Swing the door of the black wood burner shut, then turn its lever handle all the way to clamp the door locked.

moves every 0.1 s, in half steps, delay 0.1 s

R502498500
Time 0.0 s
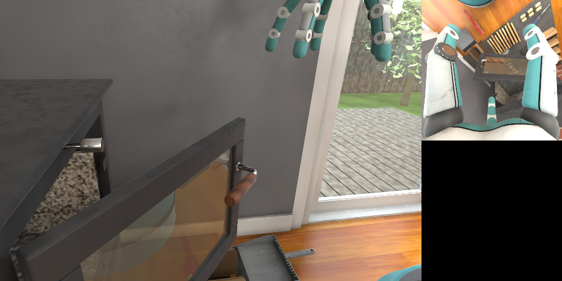C523 R546508365500600500401500483158t500410647i585472647m553573647r447573647l415472647e641406358

R502504500
R502518500e496520499
R502534500e498538500
R502544500e498546500
R500542500e496544499
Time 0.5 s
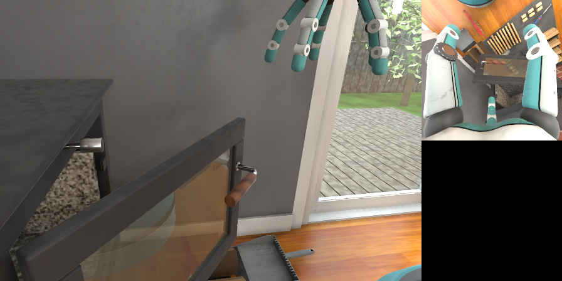C523 R546516365500600500401500483158t500410647i585472647m553573647r447573647l415472647e640413358

R502536500e498542500
R502522500e500532500
hold
hold
hold
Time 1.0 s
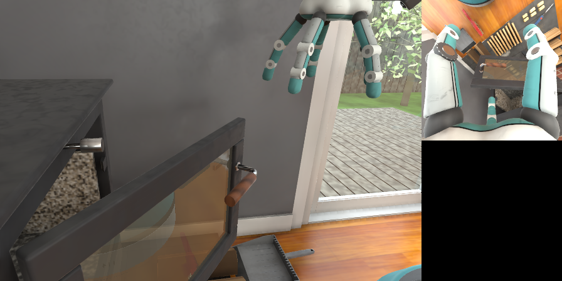C523 R546520365500600500401500483158t500410647i585472647m553573647r447573647l415472647e641419358

hold
hold
R491512489497500506500t500503500i497501500m498498500r502498500l503501500
R479528477495502509500t500506500i494502500m496495500r504495500l506502500
R468542466492504515500t500509500i491503500m495492500r505492500l509503500
R459552456489506521500t500510500i490503500m494492500r506492500l510503500
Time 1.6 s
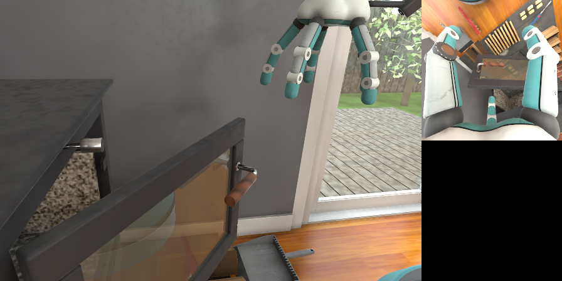C523 R543524361496600497401495484154t500415647i581474647m550569647r450569647l419474647e638420357

R452562448487508525500t500509500i490503500m494491500r506491500l510503500
R449566445486510528500t500507500i490503500m494491500r506491500l510503500
R450568447488514531500t500505500i490503500m494491500r506491500l510503500
R452568449488518531500t500505500i490504500m494491500r506491500l510504500
R457566458490520531500t500506500i490504500m493491500r507491500l510504500
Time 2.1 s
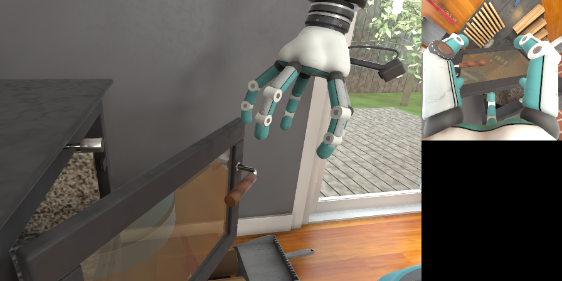C523 R528542347471595489405471496124t500427647i565478647m541555647r459555647l435479647e629424355

R462562467492520531500t500508500i490504500m493491500r507491500l510504500
R471558478494522531500t500508500i489503500m493491500r507491500l511503500
R477556487498526530500t500509500i489503500m493491500r507491500l511503500
R486550498500526528500t500509500i489503500m493491500r507491500l511503500
R491544505503526527500t500509500i489504500m493491500r507491500l511504500
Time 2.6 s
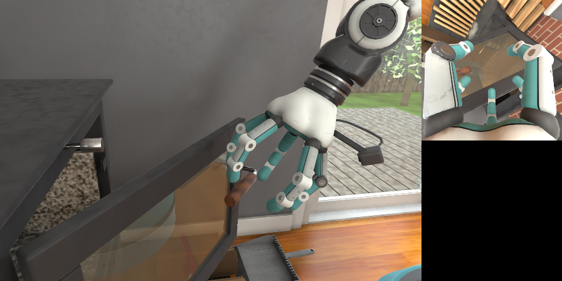C523 R518559341443582495419444518091t500441647i548484647m530541647r470541647l452484647e620430351

R500540514507526525500t500509500i489504500m493490500r507490500l511504500
R509538523511526524500t500509500i489504500m493491500r507491500l511504500
R516532530513526524500t500510500i494502500m497495500r503495500l506502500
R524528535513526524500t500511500i495501500m498496500r502497500l505501500
R529522540517526522500t500511500
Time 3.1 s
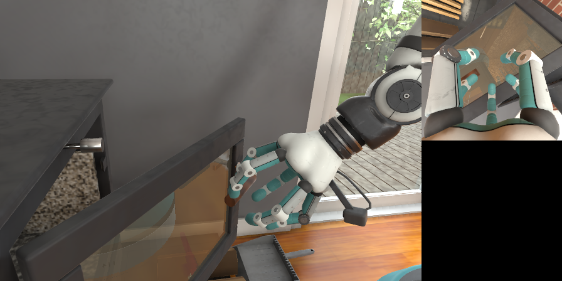C523 R520569348428567518439426529064t500456647i536489647m522530647r478530647l464489647e612437345

R535516541520524521500t500504499i493502498m495494498r505494498l507502498
R537508541520522519500t500514494i480507491m487483491r513482491l520507491
R536502537518518516500t500503500i501500500m500501500r500500499l499500500
R528500530515514512500r496505502
R522500519511510509500
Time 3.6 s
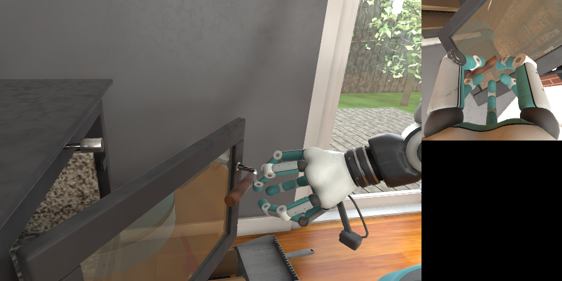C523 R529571359424550541457413526048t500466646i529491645m518525645r482525645l471491645e607442340

R513498510507506505500
R505498505
hold
hold
R489506507t500503500i498501500m499498500r501499500l502501500
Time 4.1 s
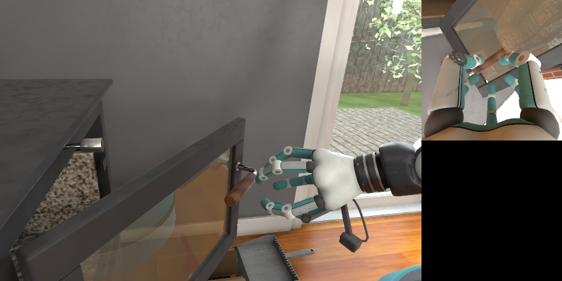C523 R530571360424547545460412524055t500464647i534489647m521529647r479529647l466489647e606444339

R478514515t500506500i495502500m497495500r503496500l505502500
R471518520t500509500i492503500m495493500r505493500l508503500
R469518520t500510500i490503500m494491500r506491500l510503500
R469516520t500506500i495501500m497496500r503496500l505501500
R471514520500498500500t500505500i495501500m497495500r503496500l505501500
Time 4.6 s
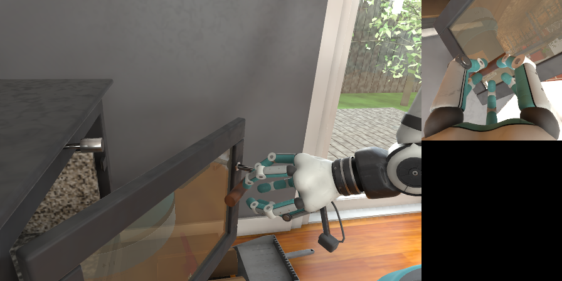C523 R523576365424547545459412524035t500475647i525492647m515521647r485521647l475492647e601449343

R468506526500492500500t500505498i494502497m496495497r504495497l506502497
R461502533500486500500t500513494i482506491m488484491r511484491l518506491
R448498544498482500500t500521488i472510482m483477482r517476482l528510482
R439498549498478500500
R433498550500474500500t500490505i511497507m507510507r493510507l489497507
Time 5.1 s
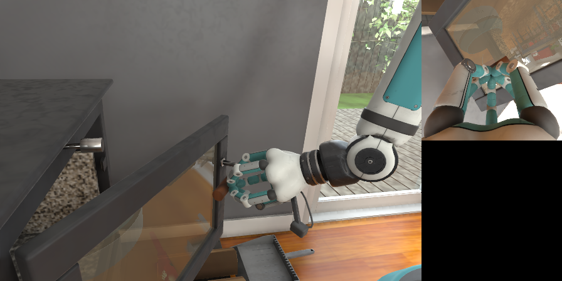C523 R508577376418547532456412517004t500489641i508497639m506507639r494507639l492496639e598452354

R427498549500472502500r493511508l487497508
R423498547500472502500t500490505i512497507
R422498542500472500500m505506504
R421498536500472500500m502502501
R417498532500472500500
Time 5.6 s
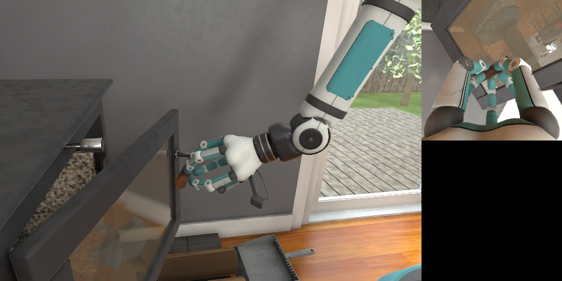C523 R489577386413547512454412507028t500478647i520493646m513518647r487518647l479493647e595459369

R416498526500472500500
R417496522500474500500
R425496517500476500500
R436496512500480500500
R449498506500484502500
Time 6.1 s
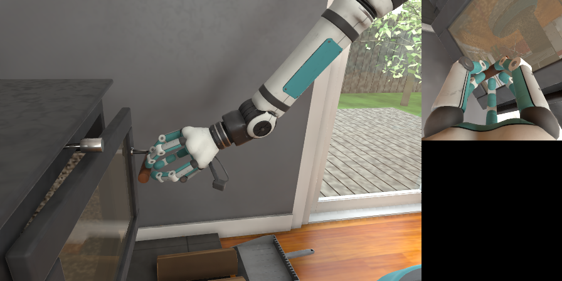C523 R467577391412547493453412496029t500478647i521493647m513518647r487518647l479493647e590473377

R459498503500486502500
R472496500500490500500
R480496499500492500500
hold
hold
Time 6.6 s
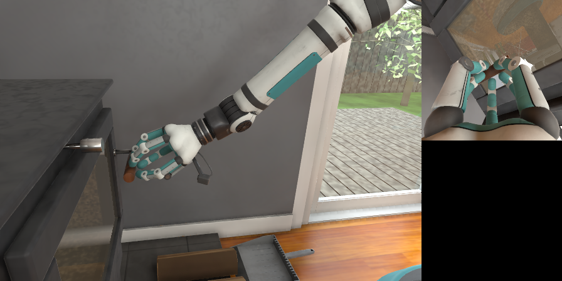C523 R461577392413547485453412492029t500478647i521490647m513519647r487519647l481491646e589480380

R494498497i500504500m499499499r500499499l498503501
hold
R495500495502500502500i501505500m499498499r499498499l497504501
R495510495512498504500l497505501
R495524495522498505500i501506500
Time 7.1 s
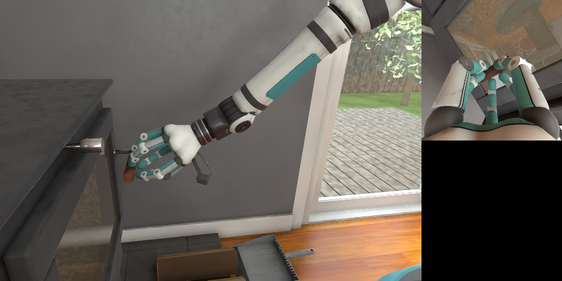C523 R460578392412546487455412487032t500478647i521492647m512522647r487520647l481490646e589480380

R494540499530496504500i501506500m500495499l496506501
R498554502534496502500m500492498r500494499
R499558508536496503500m499490498r500492499l496507501
R496556512538496503500m499489498r500490499
R496550516538498503500m499488497r500489498l497506501
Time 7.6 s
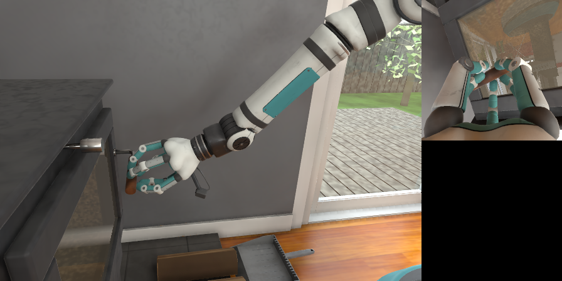C523 R460587394410544496461417461035t500478647i521492647m513524648r488524648l479492647e586488378

R495546520538498501500i500505499m499487496r500488497
R495542522538498501500m499486496r500487497l498506500
R495538524536498501500m499485495r500486497
R495534524536498499500i499507499m498485495r500485497
R495532526538498499500i499508499m498484494r499484497l498506500
